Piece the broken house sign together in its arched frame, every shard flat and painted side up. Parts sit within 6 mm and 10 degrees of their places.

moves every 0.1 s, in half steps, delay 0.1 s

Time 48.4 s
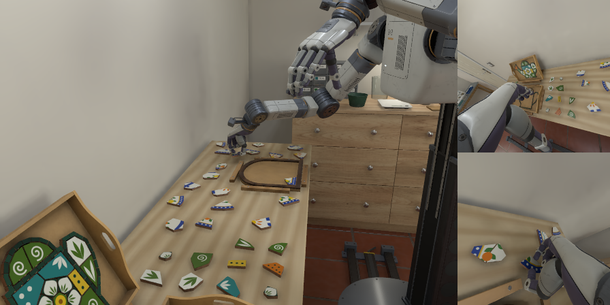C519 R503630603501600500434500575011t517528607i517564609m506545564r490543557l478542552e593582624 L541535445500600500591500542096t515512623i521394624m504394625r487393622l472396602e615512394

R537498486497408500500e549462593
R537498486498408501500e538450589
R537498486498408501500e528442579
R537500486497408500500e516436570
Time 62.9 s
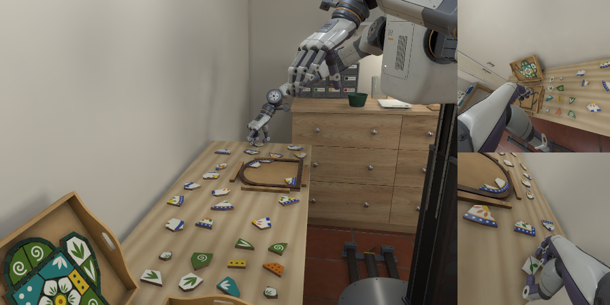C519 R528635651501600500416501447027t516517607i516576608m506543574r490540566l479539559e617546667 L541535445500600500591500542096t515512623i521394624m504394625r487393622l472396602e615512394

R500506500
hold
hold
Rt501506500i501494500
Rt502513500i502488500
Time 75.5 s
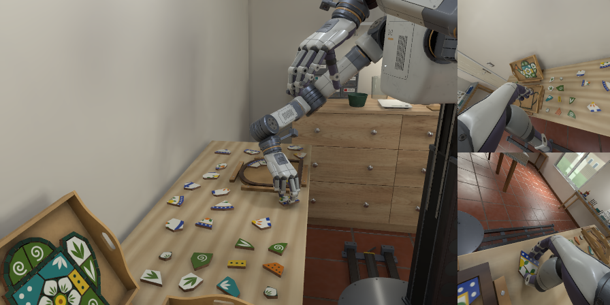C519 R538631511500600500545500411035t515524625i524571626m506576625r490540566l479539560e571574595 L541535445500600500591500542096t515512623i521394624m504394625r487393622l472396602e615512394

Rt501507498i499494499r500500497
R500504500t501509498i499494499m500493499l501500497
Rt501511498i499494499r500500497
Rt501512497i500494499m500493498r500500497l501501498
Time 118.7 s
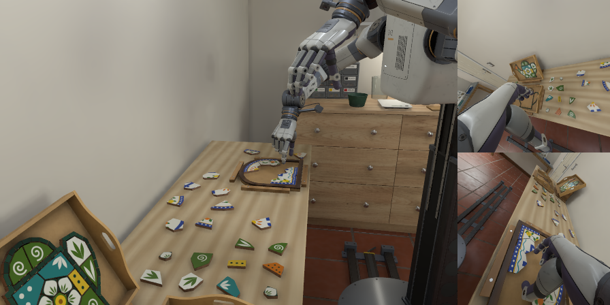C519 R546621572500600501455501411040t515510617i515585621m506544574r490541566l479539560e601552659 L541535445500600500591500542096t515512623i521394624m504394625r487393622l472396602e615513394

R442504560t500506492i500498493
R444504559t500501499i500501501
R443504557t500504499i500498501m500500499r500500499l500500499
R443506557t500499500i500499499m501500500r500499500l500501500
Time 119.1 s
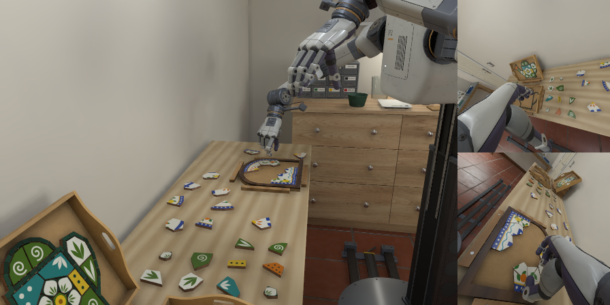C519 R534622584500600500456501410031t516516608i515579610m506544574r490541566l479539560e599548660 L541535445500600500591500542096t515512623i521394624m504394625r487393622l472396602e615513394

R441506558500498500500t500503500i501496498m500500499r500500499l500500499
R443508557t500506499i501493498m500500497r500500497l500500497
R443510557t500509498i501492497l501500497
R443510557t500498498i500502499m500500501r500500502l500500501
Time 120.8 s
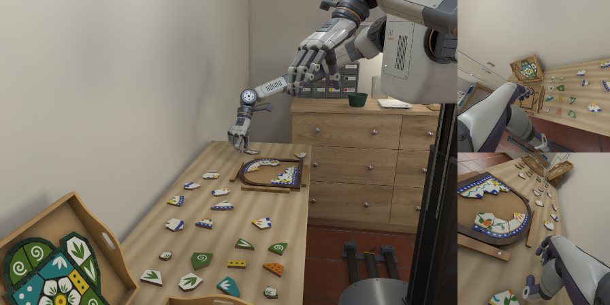C519 R508628609500600500458500409028t516517607i516577607m506544574r490540566l478539559e589552649 L541535443500600499591500542096t515512623i521394624m504394625r487393622l472396602e614512392

B508528500
B509535500
B511542500
B513548500
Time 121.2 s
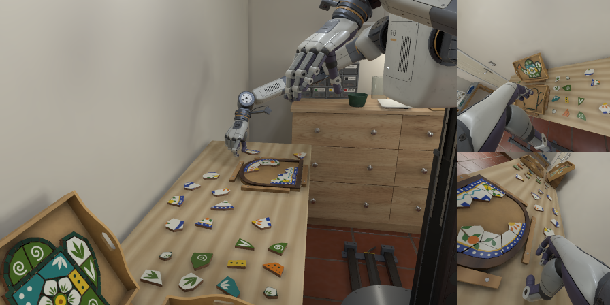C519 R504628596500600500457500409028t516517607i516577607m506544574r490540566l478539559e586552639 L537535430500600500591500542096t515512623i521394624m504394625r487393622l472396602e612512382

B514553500
B515558501
B517561501
B518563500
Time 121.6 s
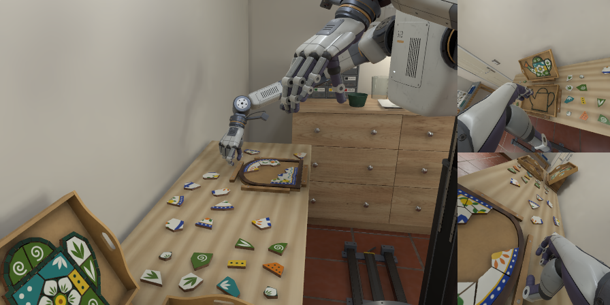C519 R499628572500600500458500409028t516517607i516577607m506544574r490540566l478539559e581552616 L532535406500600500591500542096t515512623i521394624m504394625r487393622l472396602e607512358

B517566500
B518568500
B519569500
B518569500
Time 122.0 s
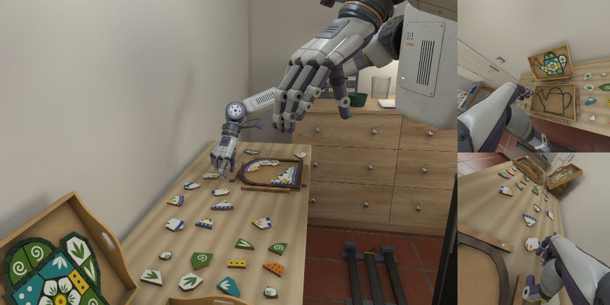C519 R492628542500600500458500409028t516517607i516577607m506544574r490540566l478539559e574552587 L525535376500600500591500542096t515512623i521394624m504394625r487393622l472396602e600512329

B518566500
B518563500
B516560500
B515557501
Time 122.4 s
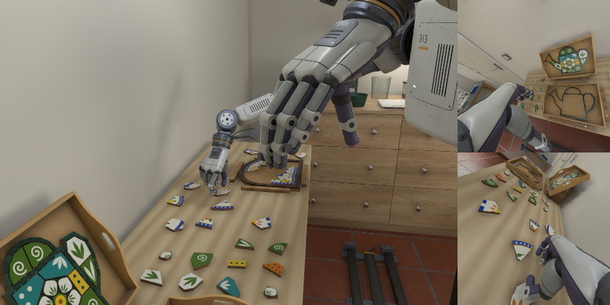C519 R485628513501600501458501409028t516517607i516577607m506544574r490540566l478539559e567552557 L518536347500600500591500542096t515512623i521394624m504394625r487393622l472396602e593512300

B514553501
B513548500
B511542500
B509534500
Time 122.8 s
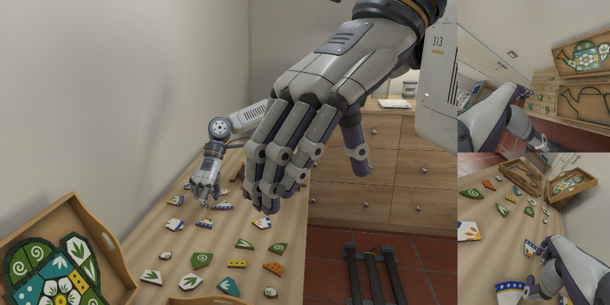C519 R480628489501600501458501409028t516517607i516577607m506544574r490540566l478539559e561552533 L513536323500600500591500542096t515512623i521394624m504394625r487393622l472396602e588512276

B508527500
B505520500
B503513500
hold
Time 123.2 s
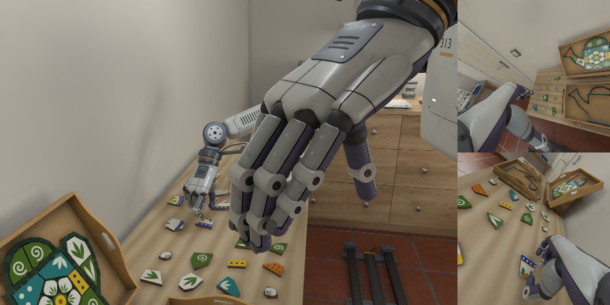C519 R477628479501600501458501409028t516517607i516577607m506544574r490540566l478539559e559552520 L511536312500600500591500542096t515512623i521394624m504394625r487393622l472396602e585512263

hold
hold
hold
hold
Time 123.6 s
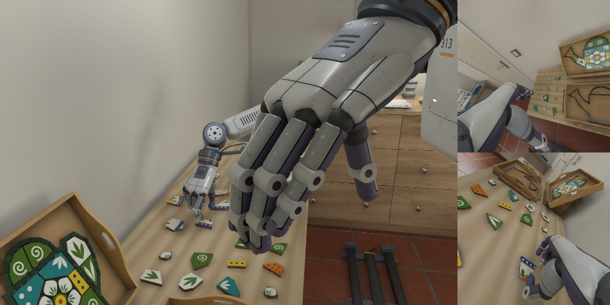C519 R477628479500600500458500409028t516517607i516577607m506544574r490540566l478539559e558552519 L511535313500600500591500542096t515512623i521394624m504394625r487393622l472396602e585512262

hold
hold
hold
hold
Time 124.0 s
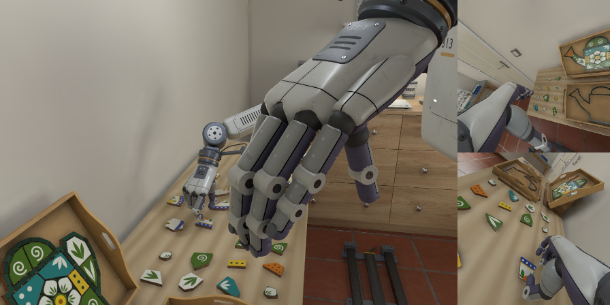C519 R477628478500600500458501409028t516517607i516577607m506544574r490540566l478539559e558552519 L511535312500600500591500542096t515512623i521394624m504394625r487393622l472396602e585512262

Re503508498
Re510524493
Re515538487
Re516544481
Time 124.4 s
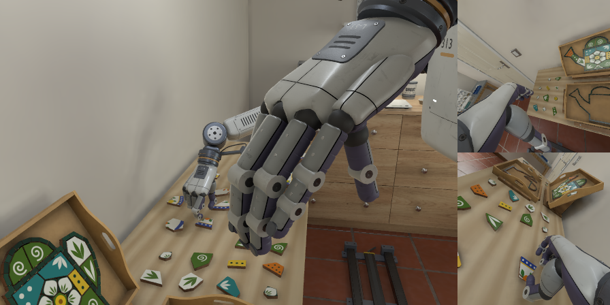C519 R477628478500600500458500409028t516517607i516577607m506544574r490540566l478539559e559554519 L511535312500600500591500542096t515512623i521394624m504394625r487393622l472396602e585512262

Re515544477
Re514544475
Re512544472
Re511546467
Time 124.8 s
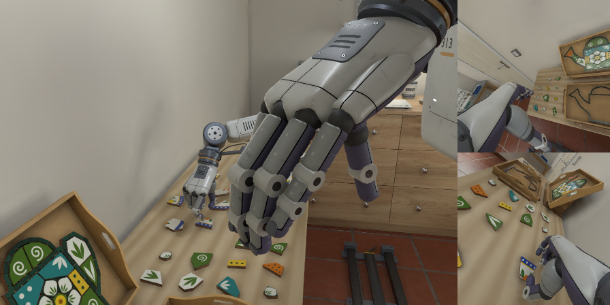C519 R477628478500600500458500409028t516517607i516577607m506544574r490540566l478539559e562563514 L511535312500600500591500542096t515512623i521394624m504394625r487393622l472396602e585512262

Re509546461
Re507544458
Re504542455
Re501540450
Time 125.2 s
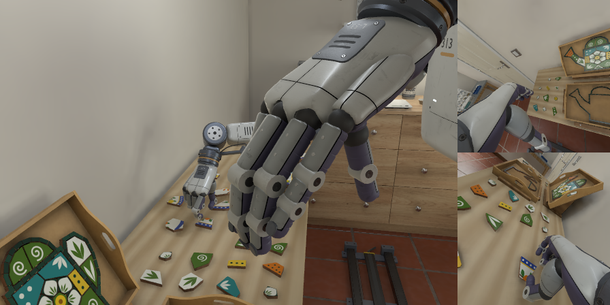C519 R477628478500600500458500409028t516517607i516577607m506544574r490540566l478539559e564573507 L511535312500600500591500542096t515512623i521394624m504394625r487393622l472396602e585512262

Re498538447
Re496534444
Re492530441
Re490526438
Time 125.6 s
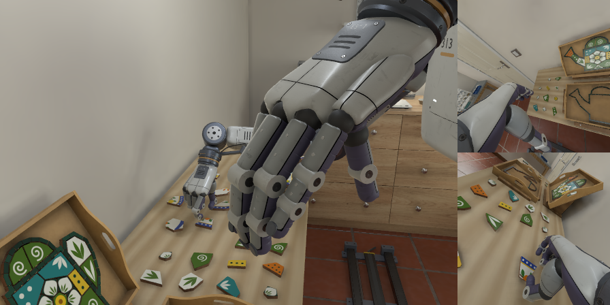C519 R477628478500600500458500409028t516517607i516577607m506544574r490540566l478539559e564581496 L511535312500600500591500542096t515512623i521394624m504394625r487393622l472396602e585512262

Re487522438
Re486516446
hold
hold
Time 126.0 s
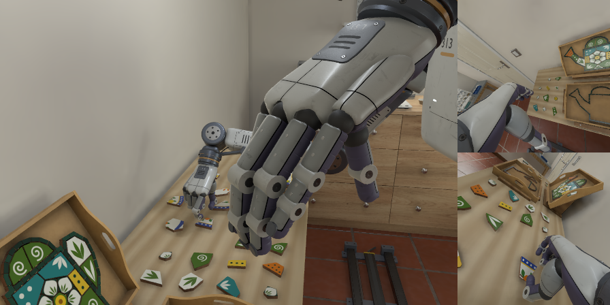C519 R477628478500600500458500409028t516517607i516577607m506544574r490540566l478539559e562585484 L511535312500600500591500542096t515512623i521394624m504394625r487393622l472396602e585512262

hold
hold
R500518507500504500500
R501534512500506500500
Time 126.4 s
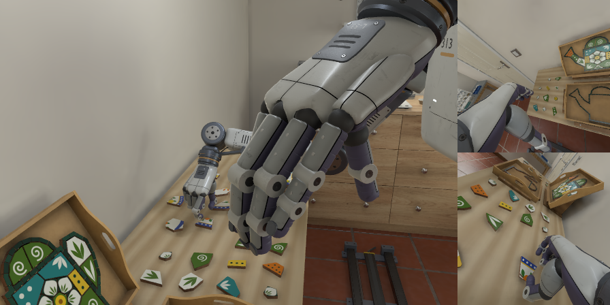C519 R477628478500600500458500409028t516517607i516577607m506544574r490540566l478539559e562586483 L511535312500600500591500542096t515512623i521394624m504394625r487393622l472396602e585512262

R501538509500506500500
R501528504
R500518500
R500510500
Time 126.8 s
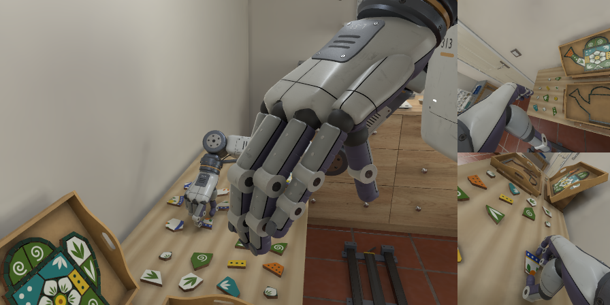C519 R477635480500600500455500411028t516517607i516577607m506544574r490540566l478539559e563586483 L511535312500600500591500542096t515512623i521394624m504394625r487393622l472396602e585512262

R500506500
hold
hold
Rt501505500i501494500
Rt501507500i500498500
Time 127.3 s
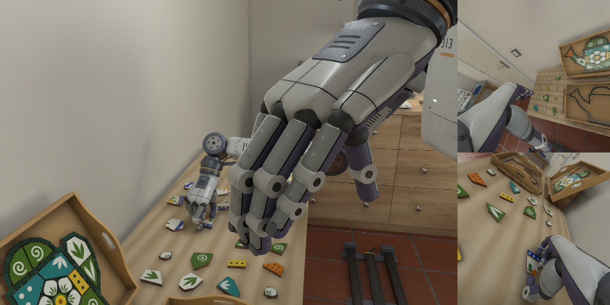C519 R477636480500600500455500411028t516517607i516577607m506544574r490540566l478539559e563586483 L511535312500600500591500542096t515512623i521394624m504394625r487393622l472396602e585512262

Rt500504499i500496499m500500499r500500499l500500499
Rt500499500i500499500m501500500r499500500l501500500
Rt500501499i501495499m500500499r500500499l501500499
Rt500503499i501495499m500500497r500500498l500501498
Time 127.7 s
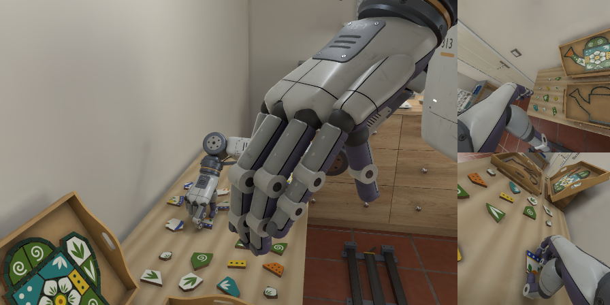C519 R477636480500600500455500411024t516520606i516574607m506544574r490540565l478539559e563586483 L511535312500600500591500542096t515512623i521394624m504394625r487393622l472396602e585512262

Rr500500497
Rt500504499i500495499m500500497r500500497l500500497
Rt500505499m500500497r500500497l500500498
Ri501493498m500500497l501501498
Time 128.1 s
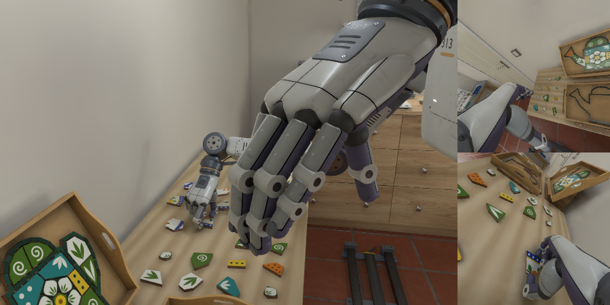C519 R477636480500600500455500411024t516520607i517573607m506544571r490540563l478540557e563586483 L511535312500600500591500542096t515512623i521394624m504394625r487393622l472396602e585512262

Rt500507498i501492498m500500497r500501498l501501498
hold
R500498500t501508498i502491497m500500497r500501498l500500498
R500494500
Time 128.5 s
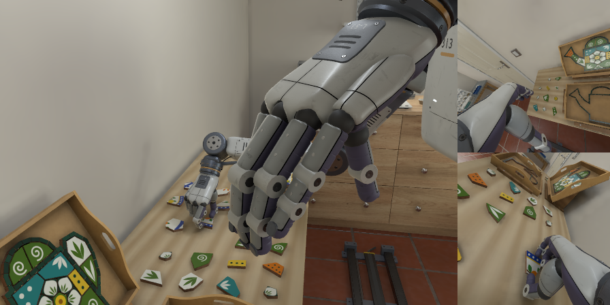C519 R477636480500600500455500411024t516520607i517573608m506544567r490541560l479541554e563586483 L511535312500600500591500542096t515512623i521394624m504394625r487393622l472396602e585512262

R500486500t501510497i502489496m500501497r500501497l500501498
R500476500
R506472508500506500500
R516476525500520500500t500511497m500500499r499501498l500500499
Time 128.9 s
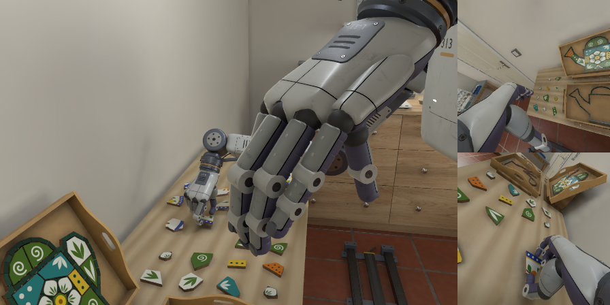C519 R477632480500600500454500411024t517520607i517573608m506545564r490542557l479541552e563586483 L511535312500600500591500542096t515512623i521394624m504394625r487393622l472396602e585512262

R535484551500540500500e553526501
R552490578500562500500
R565496596500578500500
R568498604500582500500
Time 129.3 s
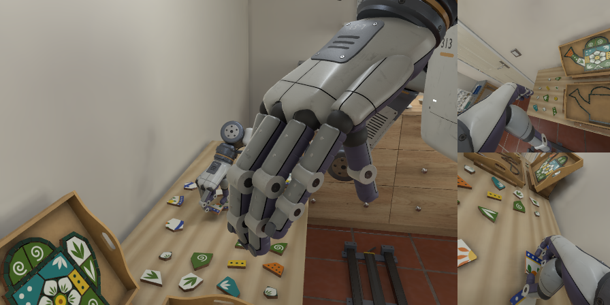C519 R485629492500600500428500431024t516520607i517573608m506545563r490542556l478541551e573591483 L511535312500600500591500542096t515512623i521394624m504394625r487393622l472396602e585512262

R569500605500584500500e578528478
R570500607500584500500e564522469
R571502604502584499500
R569500605502584499500e552510487
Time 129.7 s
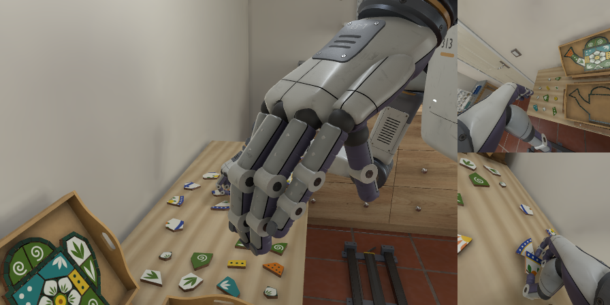C519 R500629514500600499401500484024t516520607i517573608m506545563r490542556l478541551e589597480 L511535312500600500591500542096t515512623i521394624m504394625r487393622l472396602e585512262

R569500605502584499500e544508493
R569500605502584499500e540502503
R567502602500584500500e522502499
R568502604500584500500e515498507
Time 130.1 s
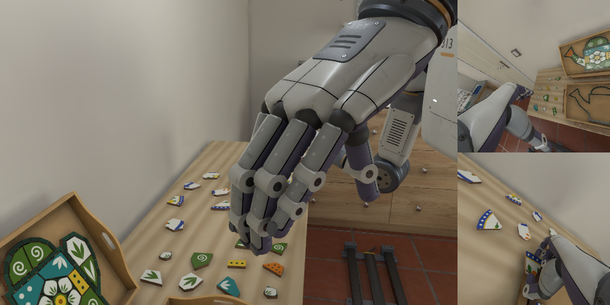C519 R515629536500600500410501543024t516520607i517573608m506545563r490542556l478541551e599598478 L511535312500600500591500542096t515512623i521394624m504394625r487393622l472396602e585512262

R567502602500582500500e496498505
R568500604500582497500e474498504
R568502607500586497500e454496504
R566502605500586497500
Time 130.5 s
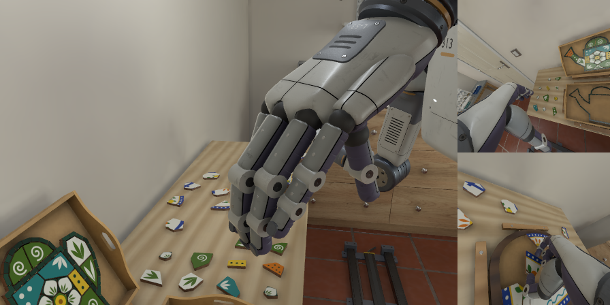C519 R529629558500600499450501586024t516520607i517573608m506545563r490542556l478541551e599598479 L511535312500600500591500542096t515512623i521394624m504394625r487393622l472396602e585512262

R566502605502584499500
R565504603500582500500
R558508589499572498500
R541508564500554497500
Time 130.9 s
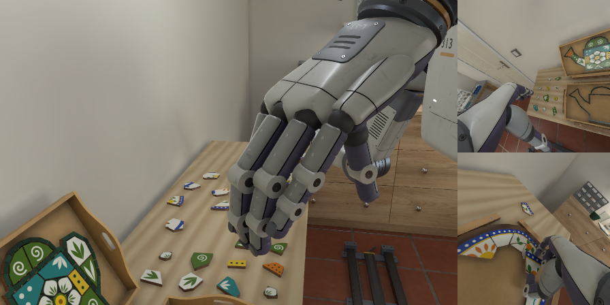C519 R543630580499600499507501600024t516520607i517573608m506545563r490542556l478541551e587595484 L511535312500600500591500542096t515512623i521394624m504394625r487393622l472396602e585512262

R523506538500532497500
R508502514500514500500
hold
hold
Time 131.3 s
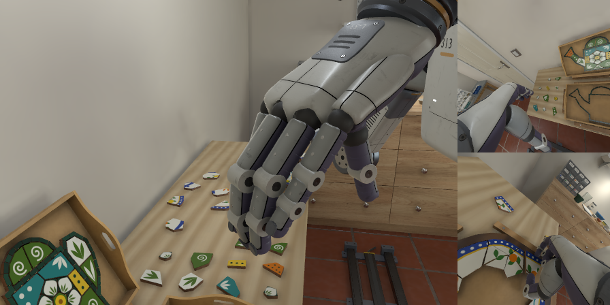C519 R548631586499600499527501596024t516520607i517573608m506545563r490542556l478541551e581591490 L511535312500600500591500542096t515512623i521394624m504394625r487393622l472396602e585512262

hold
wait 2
R501502502
R502506503
R502510503
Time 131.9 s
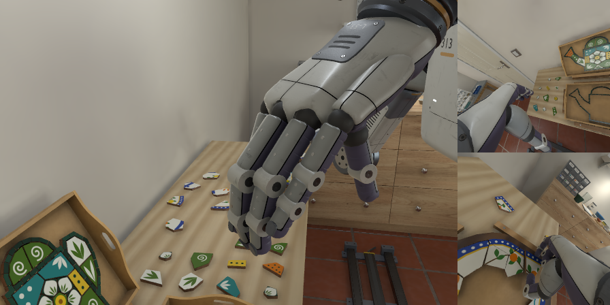C519 R548631586499600499527501596024t516520607i517573608m506545563r490542556l478541551e581591490 L511535312500600500591500542096t515512623i521394624m504394625r487393622l472396602e585512262

R501512502
R500510500
R498508501
hold
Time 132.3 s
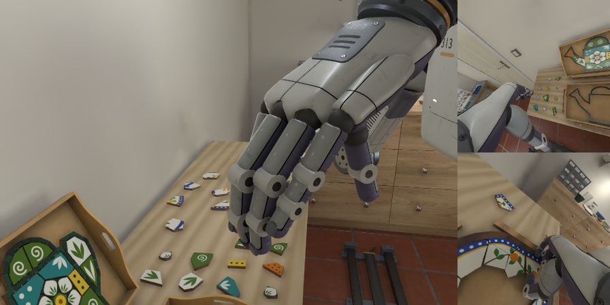C519 R548633587499600499527501596024t516520607i517573608m506545563r490542556l478541551e582591490 L511535312500600500591500542096t515512623i521394624m504394625r487393622l472396602e585512262

R498500504
hold
hold
R498500501
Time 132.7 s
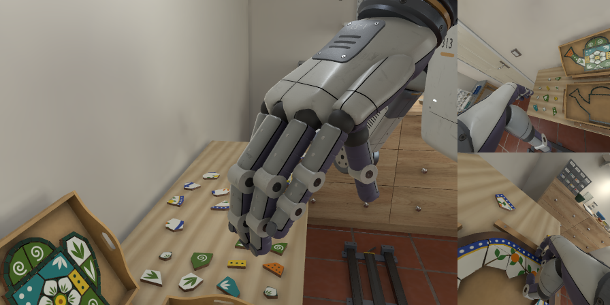C519 R548633587500600499527501596024t516520607i517573608m506545563r490542556l478541551e581591490 L511535312500600500591500542096t515512623i521394624m504394625r487393622l472396602e585512262

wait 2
Rt500506499i500495499
Rt500501500i500499500
Rt500498500i500502500
Rt498497500i500503500
hold
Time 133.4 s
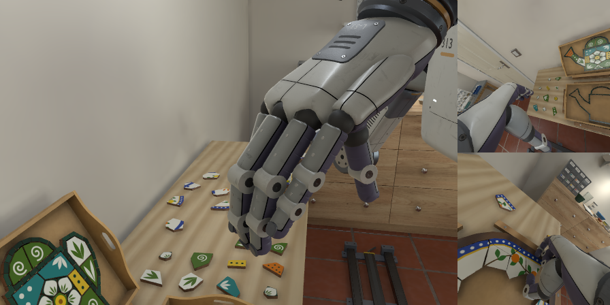C519 R548633587499600499526501596025t516519607i517573608m506545563r490542556l478541551e581591490 L511535312500600500591500542096t515512623i521394624m504394625r487393622l472396602e585512262

Rt500499500m500499504r500500503l500499502
R500496500i499501500m500499505
R500488500i500501500m500499505r500500503
R493482490500494500500t500498501i499504501m500500505r500500503l500500502
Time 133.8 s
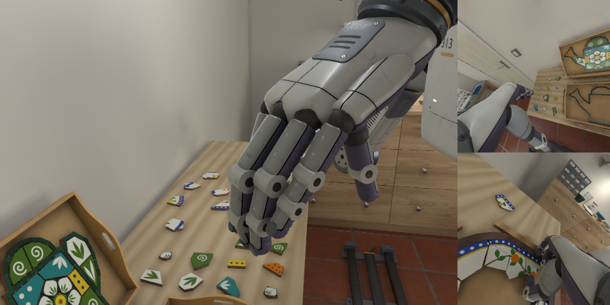C519 R548633587500600499526501596028t516517607i516575608m506543567r490542559l478540553e581591491 L511535312500600500591500542096t515512623i521394624m504394625r487393622l472396602e585512262

R481482477500482500500m500500505r500498506l501498503
R459488453500466500500l501498503
R438492429500448500500t500499500m500500503l501498503
R421496409500434500500r500500502l501500502
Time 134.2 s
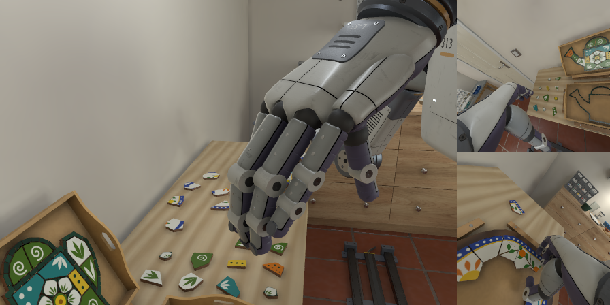C519 R542630581500600499510501600031t516515608i516579609m506543573r490540564l478539556e582592487 L511535312500600500591500542096t515512623i521394624m504394625r487393622l472396602e585512262

R417498402500428500500
R414500402500426500500l500500502
R415502404500428500500
R414502402498428501500l500500501
